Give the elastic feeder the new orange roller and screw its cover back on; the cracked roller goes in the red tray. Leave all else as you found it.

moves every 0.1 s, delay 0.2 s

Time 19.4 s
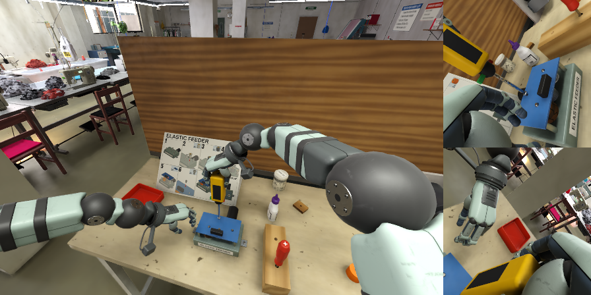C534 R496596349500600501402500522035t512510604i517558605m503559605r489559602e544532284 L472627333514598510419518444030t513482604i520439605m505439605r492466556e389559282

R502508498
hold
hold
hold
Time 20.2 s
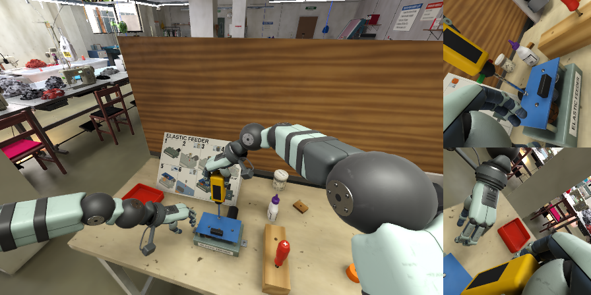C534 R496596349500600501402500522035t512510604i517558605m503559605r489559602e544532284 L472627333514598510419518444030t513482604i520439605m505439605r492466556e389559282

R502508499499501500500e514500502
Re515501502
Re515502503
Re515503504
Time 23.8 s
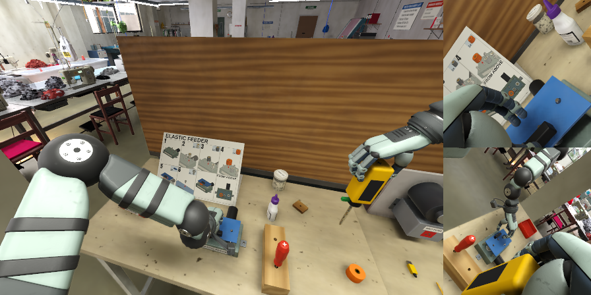C534 R580561320500600500401499513036t512511604i517559605m503559605r489559602e597519246 L497631334503599511474512404030t513482604i520439605m505439605r492466556e441539306

hold
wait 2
R497498498 L498499499
R496498498 L497499499
hold
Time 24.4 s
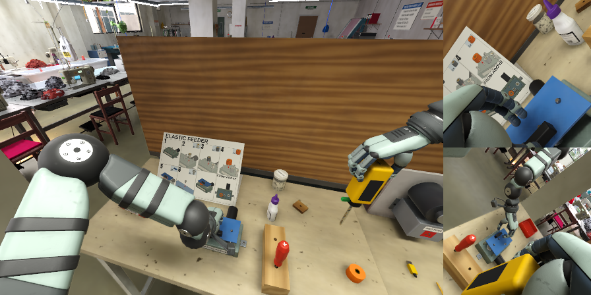C534 R580561320500600500401500513036t512511604i517559605m503559605r489559602e597519246 L497631334503599511474512404030t513482604i520439605m505439605r492466556e441539306

hold
hold
hold
L499507499
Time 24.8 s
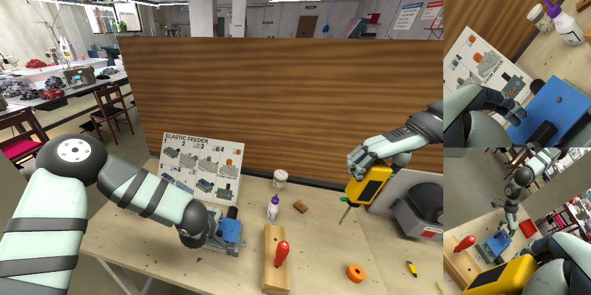C534 R580561320500600500401500513036t512511604i517559605m503559605r489559602e597519246 L496631334503599511474512404030t513482604i520439605m505439605r492466556e440539306

L499515499
L500518500501500500500
L500515500
L500509499
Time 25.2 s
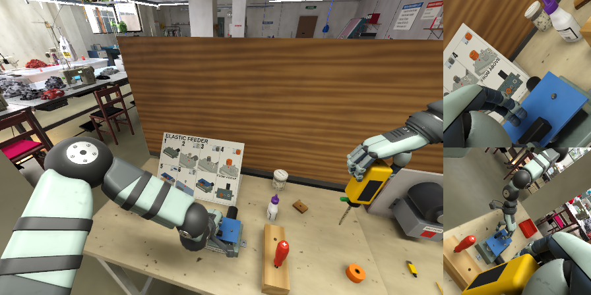C534 R580561320500600500401500513036t512511604i517559605m503559605r489559602e597519246 L496635334503599511474512404030t513482604i520439605m505439605r492466556e441542307

hold
hold
Lt500499500i500501500m500502500
Lt500496500i500504500m500505500
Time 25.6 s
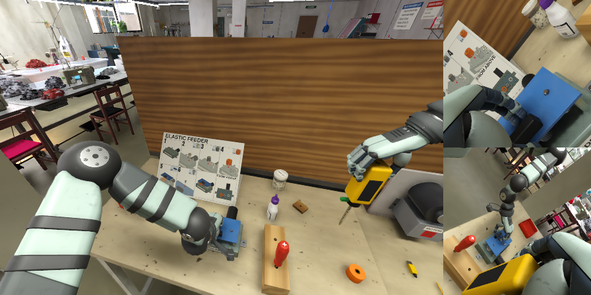C534 R580561320500600500401500513036t512511604i517559605m503559605r489559602e597519246 L496639335503599512474513404030t513482604i520439605m505439605r492466556e443545309

Lm500505500
Lt500496500i500504500m500505500
Lt500497500i500504500m500505500
Lt500497500i500504500m500505500
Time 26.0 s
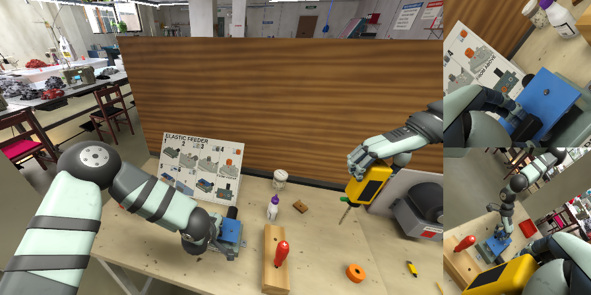C534 R580561320500600500401500513036t512511604i517559605m503559605r489559602e597519246 L496639335503599512474513404023t513479604i520443605m505443605r492466556e443545309

Lt500497500i500504500m500505500
Lt500497500i500504500m500505500
Lt500497500i500504500m500503500
Lt500496500i500504500m500500499
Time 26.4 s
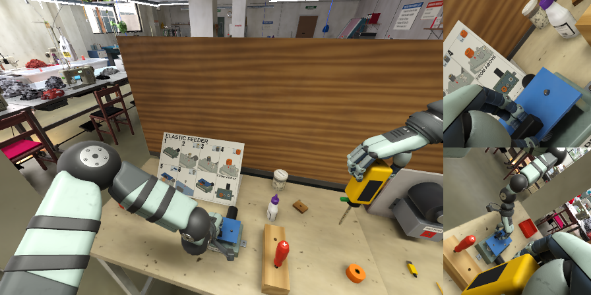C534 R580561320500600500401500513036t512511604i517559605m503559605r489559602e597519246 L496639335503599512474513404015t513476604i520447605m505449606r492466556e443545309

Lt500496500i500505500
L498500498t500498500i500499500
Lt500497499i499502499m500504499r500500499
Rm501484494 Lt500493498i499505498m500507498r500500498
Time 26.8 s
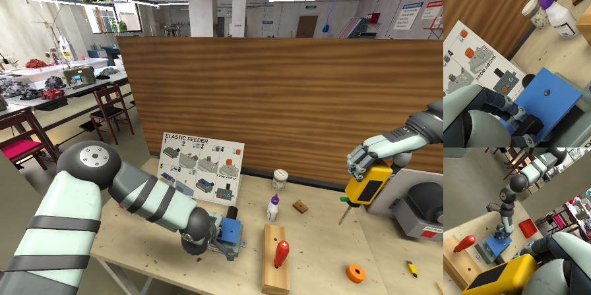C534 R580561320500600500401500513036t512511604i517559605m503559605r489559602e597519246 L496639335503599512474513404011t513473605i520450606m505449605r492466556e443545309

Lt501491497i499507498m499508498r500500497
hold
Lt501491497i499506498r500500498
Lr500500498
Lr500500498
L499499498m500506497r500500498
L499495498
L499490498r500500498
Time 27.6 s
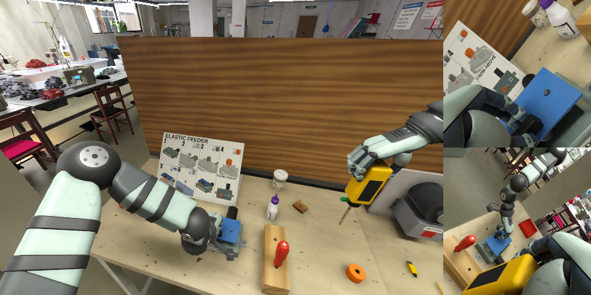C534 R580561320500600500401500513036t512511604i517559605m503559605r489559602e597519246 L496639335503599512474513404009t513472604i520450605m505450606r492466551e443545309

L499486497
L498487497
L499492498r500499498
L499496499
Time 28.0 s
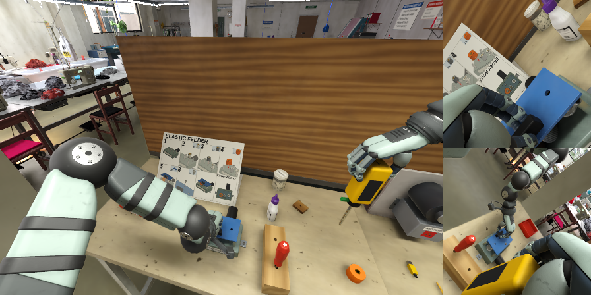C534 R580561320500600500401500513036t512511604i517559605m503559605r489559602e597519246 L496635334503599512474512404009t513472604i520450605m505451605r492466549e442542308

hold
L499499500
Lt500491497r500499499
hold
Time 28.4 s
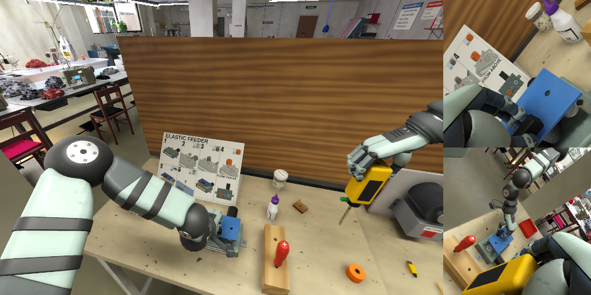C534 R580561320500600500401500513036t512511604i517559605m503559605r489559602e597519246 L496634334503599512474512404009t513472604i520450605m505451605r492465548e442541307

L498497498
L493493498
L485491499e479498496
L470493498501500500500e463502494
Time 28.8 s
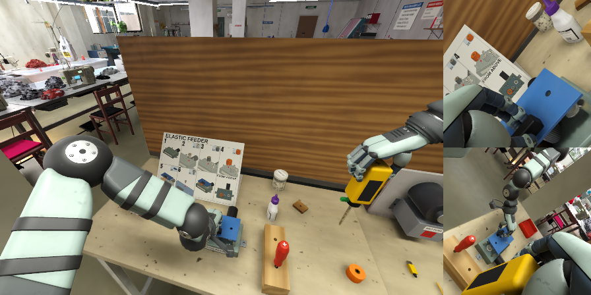C534 R580561320500600500401500513036t512511604i517559605m503559605r489559602e597519246 L496633334503599512474512404009t513472604i520451605m505451605r492464547e442541307

L456497497
L447499497501501500500
L443500497
L443502496501500500500
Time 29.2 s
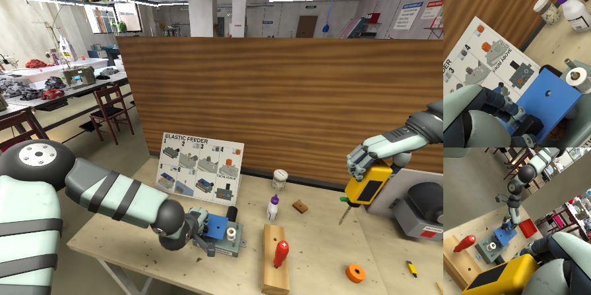C534 R580561320500600500401500513036t512511604i517559605m503559605r489559602e597519246 L482631334503599513473513405009t512472604i520451605m505451605r492464547e427541304

L444504496
L445509496501500500500e431550441
L447515496502501500500
L452524496
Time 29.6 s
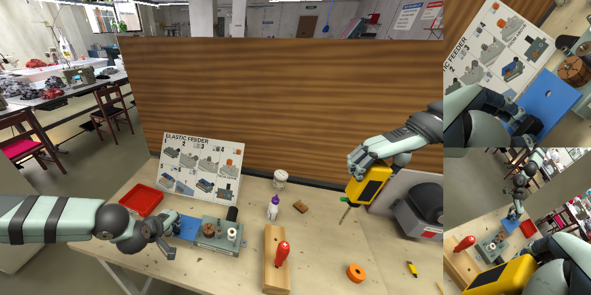C534 R580561320500600500401500513036t512511604i517559605m503559605r489559602e597519246 L459633333503599514473514405009t512472604i520451605m505451605r492464547e396551288

L461529497
L472533497501500501500
L484530498
L493524499
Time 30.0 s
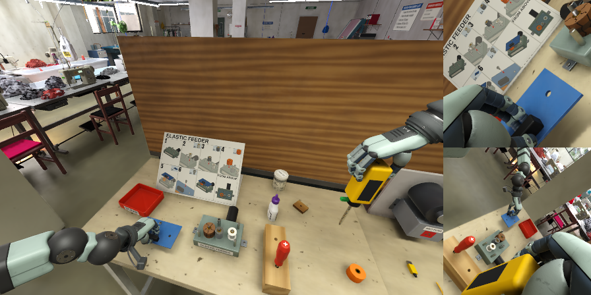C534 R580561320500600500401500513036t512511604i517559605m503559605r489559602e598519246 L441643333504599516473516405009t512472604i520451605m505451605r492464547e379574263

L498516499
L500508498
hold
hold
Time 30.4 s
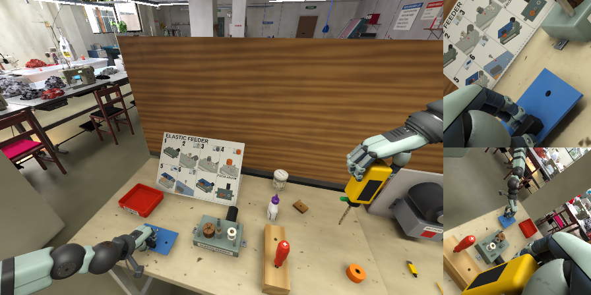C534 R580561320500600500401500513036t512511604i517559605m503559605r489559602e597519246 L437653332503599516473516405009t512472604i520451605m505451605r492464547e378577261

hold
hold
hold
L501498500
R500498498
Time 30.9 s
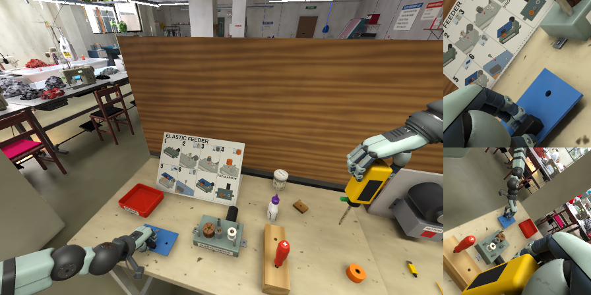C534 R580561320500600500401500513036t512511604i517559605m503559605r489559602e597519246 L438653332503599516473516405009t512472604i520451605m505451605r492464547e378577262

L501499499
hold
hold
hold
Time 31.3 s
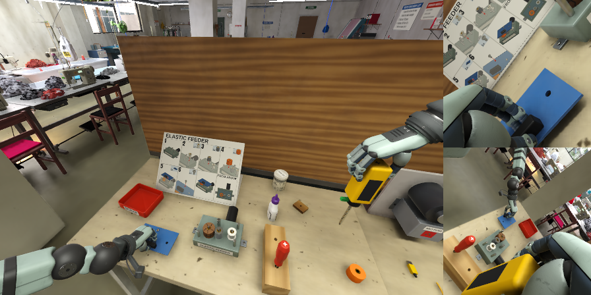C534 R580561320500600500401500513036t512511604i517559605m503559605r489559602e597519246 L438653333503599516473516405009t512472604i520451605m505451605r492464547e378576262

L500500499t502490497m500505498
L500502499
L499504498500501499500
L500504498
L500504498
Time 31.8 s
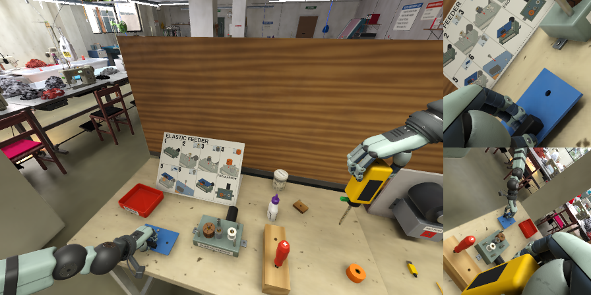C534 R580561320500600500401500513036t512511604i517559605m503559605r489559602e597519246 L438654333503599516473516405009t513472604i520451605m505451605r492464547e378576263

L500504499
L500504499
L500504499
Rt502545483i500476492m501484493r500494498 L500504499
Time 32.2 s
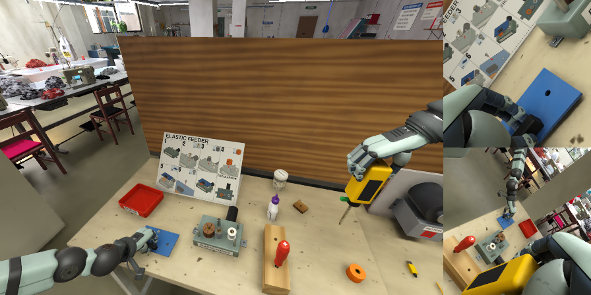C534 R580561320500600500401500513036t512511604i517559605m503559605r489559602e597519246 L438656333504599516472516405009t513472604i520451605m505451605r492464547e379575264

L500504498
L499499498
hold
hold
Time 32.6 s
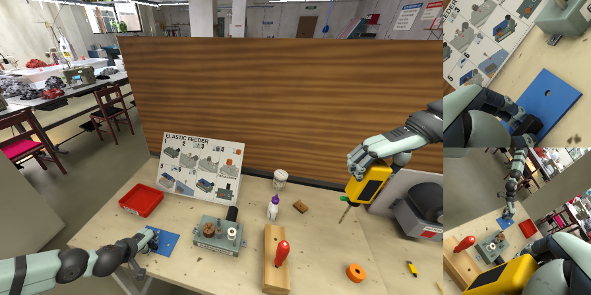C534 R580561320500600500401500513036t512511604i516559605m503559605r489559602e597519246 L438657333504599516472517405009t513472604i520450605m505450605r492464547e379575267

hold
hold
hold
Lt500494498i499504498m500503498
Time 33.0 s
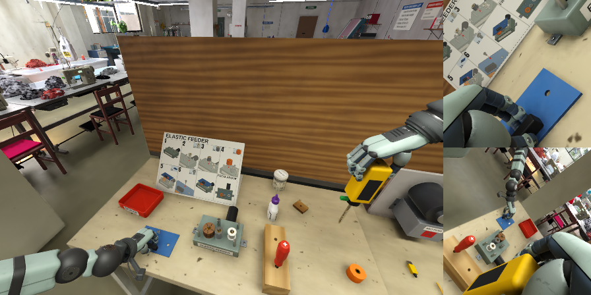C534 R580561320500600500401500513036t512511604i516559606m503559605r489559602e597519246 L438657333504599516472516405009t513472604i520450605m505450605r492464547e379575266

Lt500498500i500501500m500501500
Lt500501500i500499500m500499500
hold
Lt500501500i500499500m500499500
Lt500501500i500499500m500499500
Lt500503500i500497500m500497500
Lt500507500i500493500m500492500r500501503
Lt500506500m500493500r500502505
Lt500504500r500502505
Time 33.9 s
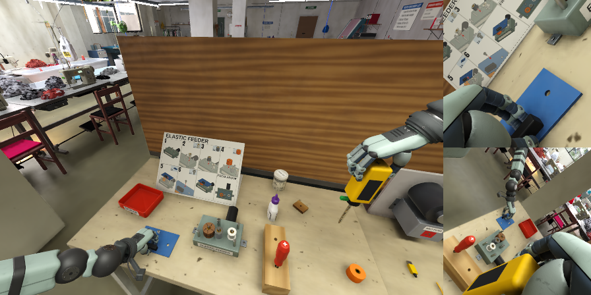C534 R580561320500600500401500513036t512511604i516559606m503559605r489559602e597519246 L438657333504599516472516405015t513475604i520447605m506447606r492464547e379575266

Lt500501500r500501505
Ri501476491r500495499 Lr500500504
hold
hold
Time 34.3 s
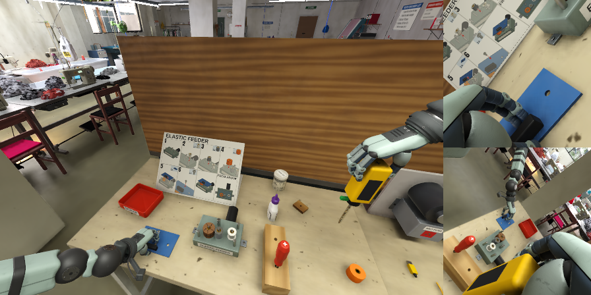C534 R580561320500600500401500513036t512511604i516559606m503559605r489559602e597519246 L438657333504599516472516405026t513480604i520442605m506441606r492467553e379575266

Lr500500501
hold
L500499498
hold
L499499498
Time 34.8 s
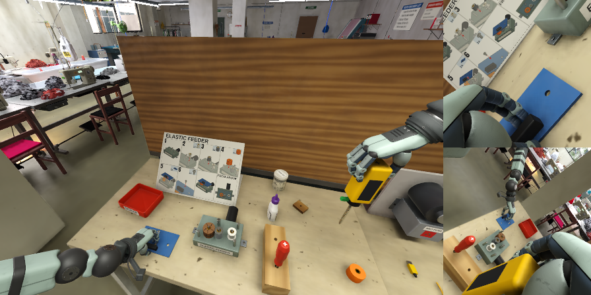C534 R580561320500600500401500513036t512511604i518558606m503559605r488559602e597519246 L438657333504599516472516405026t513480604i520442605m506441606r492466555e379575266

hold
hold
L500498499
L500492499
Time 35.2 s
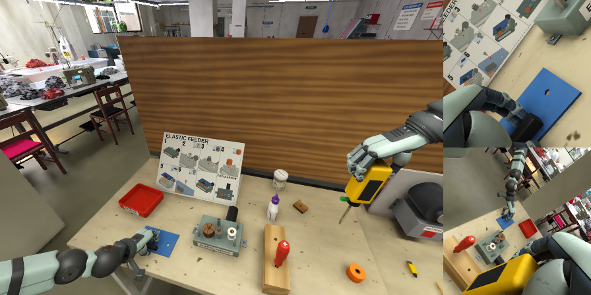C534 R580561320500600500401500513036t512511604i518558606m503559605r488559602e597519246 L438657332504599516472516405026t513480604i520442605m506441606r492466555e379575265

L502484499
L507476500500499500500
L515471502499499501500t500502501i500498500m500498500
L529473505497500501500t500505501i500494500m500495500
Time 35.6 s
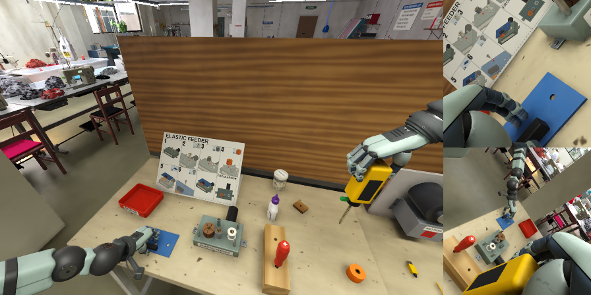C534 R580561320500600500401500513036t512511604i518558606m503559605r488559602e597519246 L438653332504599516472517405026t513480604i520442605m506441606r492466555e378576262

L541478508496500501500t500509500i500491500m500492500
Rt504544483 L549481509496500501500t500511500i500489500m500490500
L552481509496499501500t500512500i500489500m500489500
L551480507495499501500t500510500i500490500m500490500e563460549
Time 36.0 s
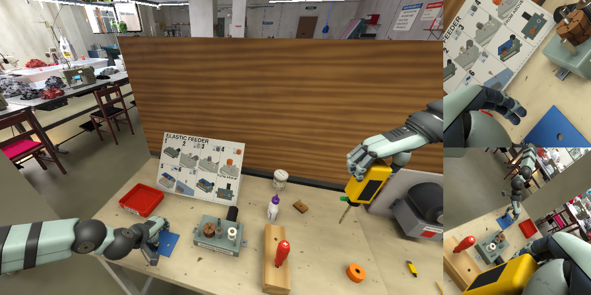C534 R580561320500600500401500513036t512511604i518558606m503559605r488559602e598519247 L452643335503599512472512405039t513486605i520435606m506435606r492466555e385564277

L550479507495499501500
L550480507496499501500
L549482508496499500500
L542491507496499500500
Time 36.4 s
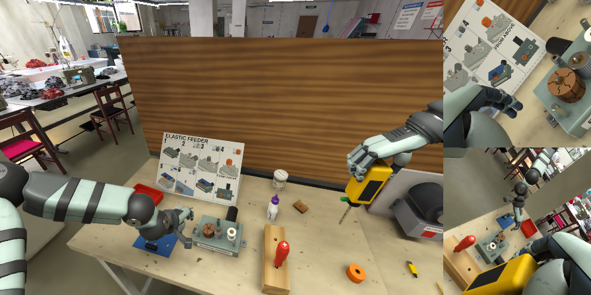C534 R580561320500600500401500513036t512511604i518558606m503559605r488559602e597519246 L472635338500600505473505404060t513497605i520424606m506424606r492466555e409546297

L533501505497499500500
L518510502
L506513500
L499509499500500500500
